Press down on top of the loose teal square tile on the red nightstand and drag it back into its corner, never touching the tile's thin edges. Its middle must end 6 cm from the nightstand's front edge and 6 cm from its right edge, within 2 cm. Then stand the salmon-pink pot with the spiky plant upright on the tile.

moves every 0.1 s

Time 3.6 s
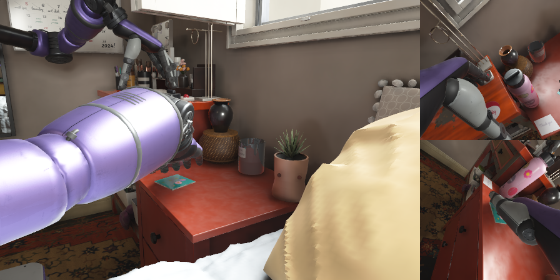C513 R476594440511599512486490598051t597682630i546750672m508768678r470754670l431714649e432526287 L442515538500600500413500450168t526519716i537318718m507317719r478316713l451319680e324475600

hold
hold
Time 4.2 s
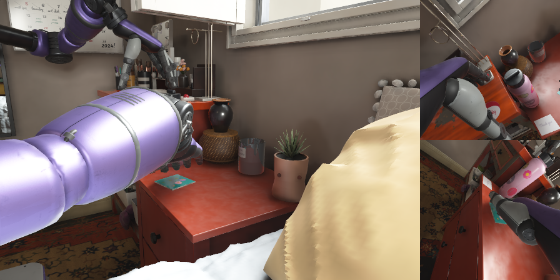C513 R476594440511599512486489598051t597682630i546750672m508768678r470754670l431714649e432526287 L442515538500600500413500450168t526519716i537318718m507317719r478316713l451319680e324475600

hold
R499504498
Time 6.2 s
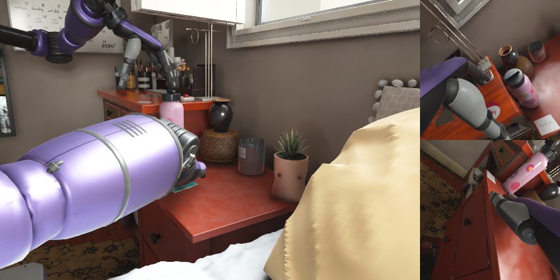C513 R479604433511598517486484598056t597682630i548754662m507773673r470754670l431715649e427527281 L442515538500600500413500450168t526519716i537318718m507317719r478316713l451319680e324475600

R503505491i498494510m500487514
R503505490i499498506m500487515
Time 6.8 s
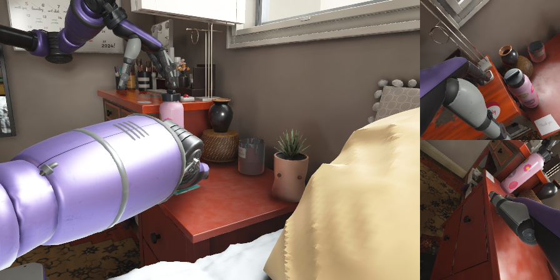C513 R481603429511598519486483597053t597682630i547752668m507769677r470754670l431715649e426525278 L442515538500600500413500450168t526519716i537318718m507317719r478316713l451319680e324475600

R502507489
R502507489i499497504m502487513
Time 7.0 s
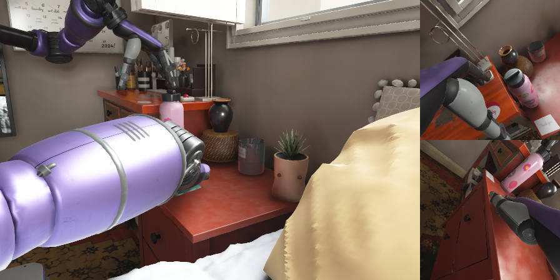C513 R482603427511598519486483597053t597682630i547752668m507769678r470754670l431715649e426525277 L442515538500600500413500450168t526519716i537318718m507317719r478316713l451319680e324475600

R502507490
R502507490i499498503m503488513
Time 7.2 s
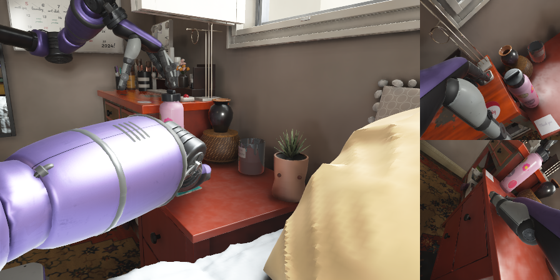C513 R482603426511598519486482597052t597682630i547752669m507768679r470754670l431715649e425524276 L442515538500600500413500450168t526519716i537318718m507317719r478316713l451319680e324475600

R501508490i499499501
Ri499497503
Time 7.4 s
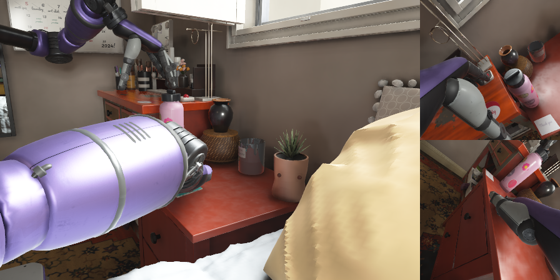C513 R483603425511598519486483597052t597682630i547752669m507769678r470754670l431715649e425523275 L442515538500600500413500450168t526519716i537318718m507317719r478316713l451319680e324475600

R499507495i499496504
Ri499498502
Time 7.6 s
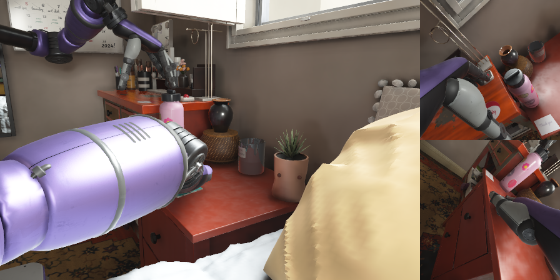C513 R483603425511598519486483597052t597682630i547751670m508768679r470754670l431715649e425523275 L442515538500600500413500450168t526519716i537318718m507317719r478316713l451319680e324475600

Ri499498502
R499508496
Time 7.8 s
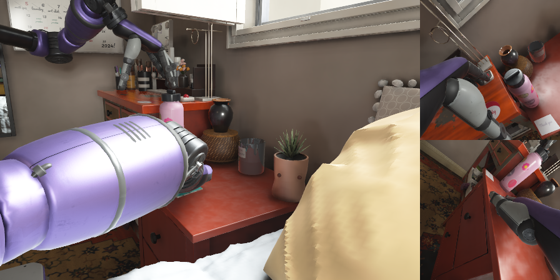C513 R483603425511598519486483597052t597682630i546751669m508768678r470754670l431715649e425523275 L442515538500600500413500450168t526519716i537318718m507317719r478316713l451319680e324475600

R500508494
R501508491
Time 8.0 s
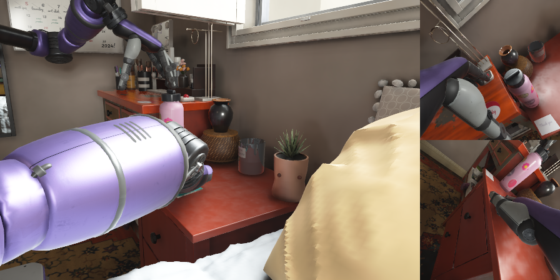C513 R483603424511598519486483597052t597682630i546751669m508769678r470754670l431715649e425523274 L442515538500600500413500450168t526519716i537318718m507317719r478316713l451319680e324475600

R501508489i500497503
R501508489
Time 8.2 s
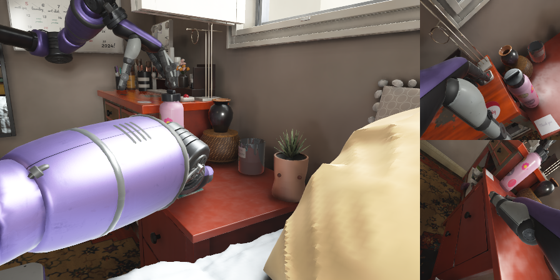C513 R484603423511598519486483597052t597682630i546751669m508769678r470754670l431715649e425523274 L442515538500600500413500450168t526519716i537318718m507317719r478316713l451319680e324475600

R501508490
R502508490
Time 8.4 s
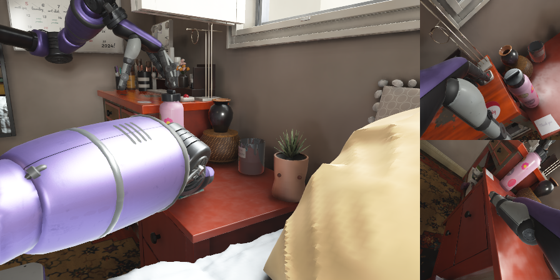C513 R484603422511598519486483597052t597682630i546751669m508769678r470754670l431715649e425522273 L442515538500600500413500450168t526519716i537318718m507317719r478316713l451319680e324475600

R502508489
R502507489i500498503
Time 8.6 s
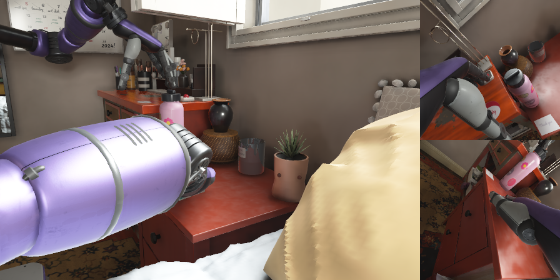C513 R485603420511598519486482597052t597682630i547751669m508769678r470754670l431715649e424521272 L442515538500600500413500450168t526519716i537318718m507317719r478316713l451319680e324475600

R501507490
R501508490
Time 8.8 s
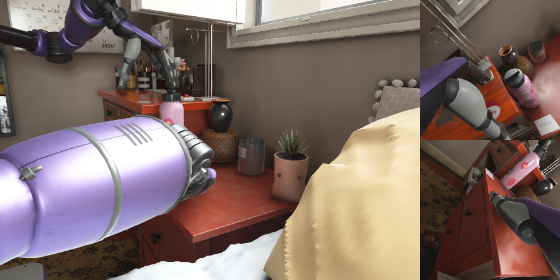C513 R486603419511598519486483597052t597682630i547751669m508769678r470754670l431715649e424521271 L442515538500600500413500450168t526519716i537318718m507317719r478316713l451319680e324475600

R501508490
R501507490i500497503
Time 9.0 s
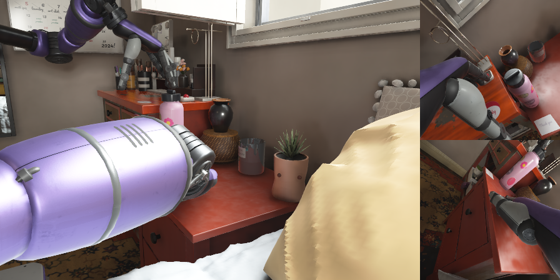C513 R486603417511598519486482597052t597682630i547751669m508768678r470754670l431715649e424520270 L442515538500600500413500450168t526519716i537318718m507317719r478316713l451319680e324475600

R501507490
R501508490m501488512
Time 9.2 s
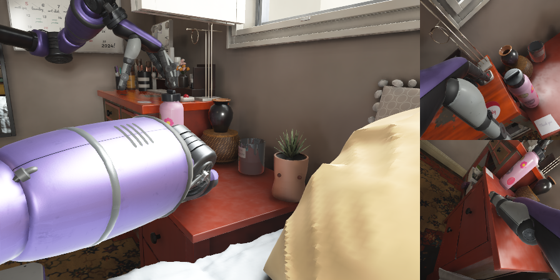C513 R487603416511598519486483597052t597682630i547751669m508768678r470754670l431715649e424520270 L442515538500600500413500450168t526519716i537318718m507317719r478316713l451319680e324475600

R501508490m500488512
R501508490
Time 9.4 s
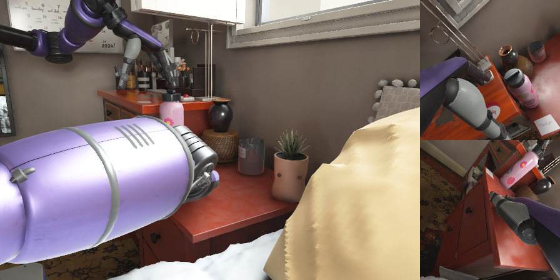C513 R487603415511598519486482597052t597682630i547751669m508768678r470754670l431715649e424519269 L442515538500600500413500450168t526519716i537318718m507317719r478316713l451319680e324475600

R501508489
R501508490
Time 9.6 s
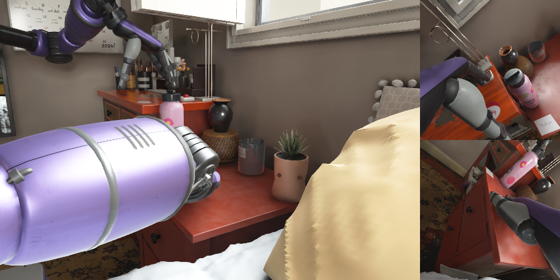C513 R488603413511598519486482597052t597682630i547751669m508768678r470754670l431715649e423519268 L442515538500600500413500450168t526519716i537318718m507317719r478316713l451319680e324475600

R500508492
hold
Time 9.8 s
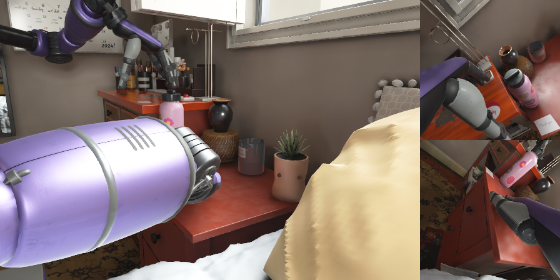C513 R488603413511598519486482597052t597682630i547751669m508768679r470754670l431715649e423518268 L442515538500600500413500450168t526519716i537318718m507317719r478316713l451319680e324475600

hold
hold
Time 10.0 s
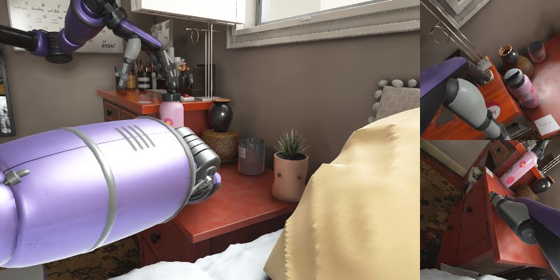C513 R488603413511598519486482597052t597682630i547751669m508768679r470754670l431715649e423518268 L442515538500600500413500450168t526519716i537318718m507317719r478316713l451319680e324475600

R500508494
R501508491i501498503
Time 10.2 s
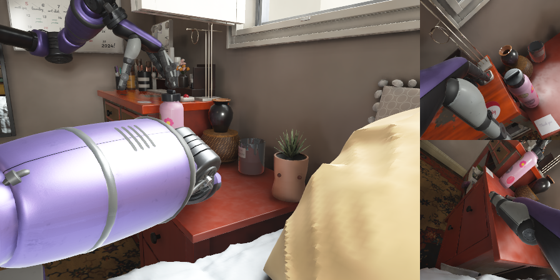C513 R488603412511598519486482597052t597682630i547751669m508768678r470754670l431715649e423518267 L442515538500600500413500450168t526519716i537318718m507317719r478316713l451319680e324475600

R502507489
R502508488
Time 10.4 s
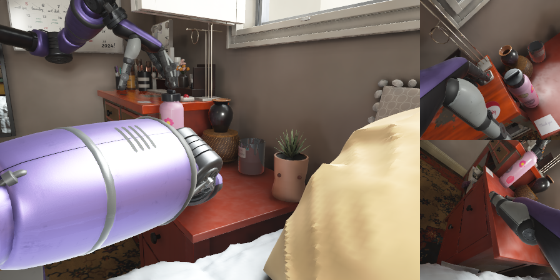C513 R489603410511598519486482597052t597682630i547751669m508768679r470754670l431715649e423518267 L442515538500600500413500450168t526519716i537318718m507317719r478316713l451319680e324475600

R502508489m500489512
R501508490i500498502
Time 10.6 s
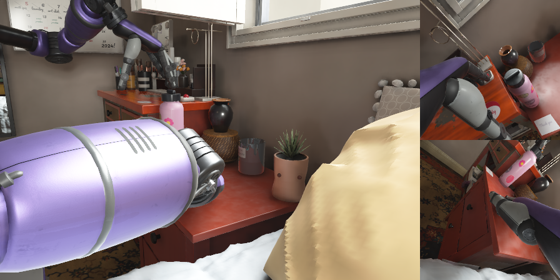C513 R490603409511598519486482597052t597682630i547751669m508768678r470754670l431715649e422517266 L442515538500600500413500450168t526519716i537318718m507317719r478316713l451319680e324475600

R501508490
R501508489
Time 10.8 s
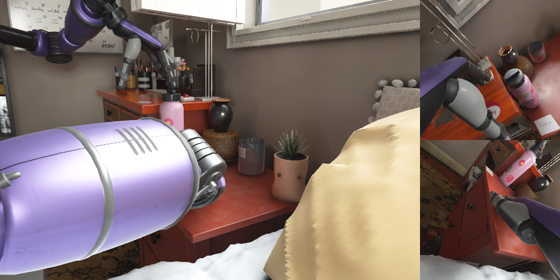C513 R490603407511598519486482597052t597682630i547752669m508769678r470754670l431715649e422517265 L442515538500600500413500450168t526519716i537318718m507317719r478316713l451319680e324475600

R501507489i500497503
R501507489
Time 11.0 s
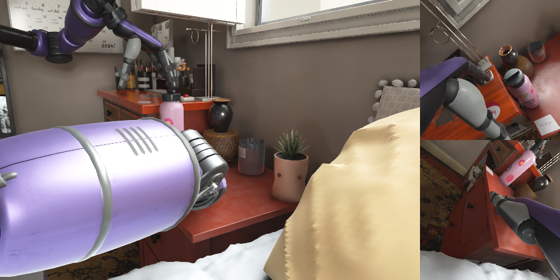C513 R491603406511598519486483597052t597682630i547751669m508769678r470754670l431715649e422516265 L442515538500600500413500450168t526519716i537318718m507317719r478316713l451319680e324475600

R501508490
R501508489
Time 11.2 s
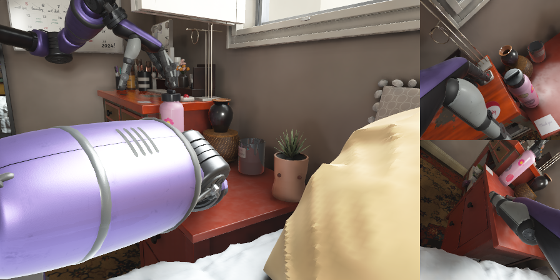C513 R492603405511598519486482597052t597682630i547751669m508769678r470754670l431715649e422515264 L442515538500600500413500450168t526519716i537318718m507317719r478316713l451319680e324475600

R501508489i501497503
R501507489m500488513
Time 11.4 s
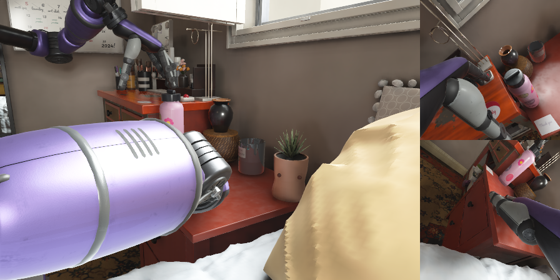C513 R492603403511598519486482597052t597682630i547751669m508769678r470754670l431715649e422515263 L442515538500600500413500450168t526519716i537318718m507317719r478316713l451319680e324475600

Ri501497504
hold
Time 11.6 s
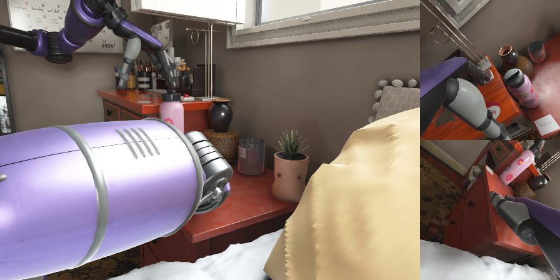C513 R492603402511598519486482597052t597682630i547751669m508769678r470754670l431715649e421514263 L442515538500600500413500450168t526519716i537318718m507317719r478316713l451319680e324475600

R498508496
hold
